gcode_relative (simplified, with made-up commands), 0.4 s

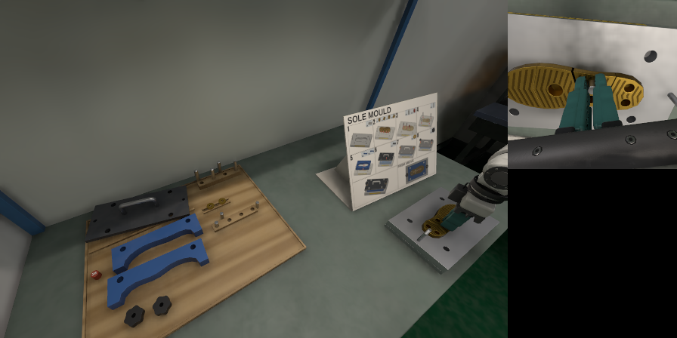R 458 -473 57, 0 -1 -100, -15 99 -1, 10. Base. Head -35 42. Camera 511 147 539, 61 -42 -67, -57 -82 0

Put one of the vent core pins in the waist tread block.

G91 G1 X0.0 Y0.0 Z0.8 A0.0 B0.0 C0.0 S22.3
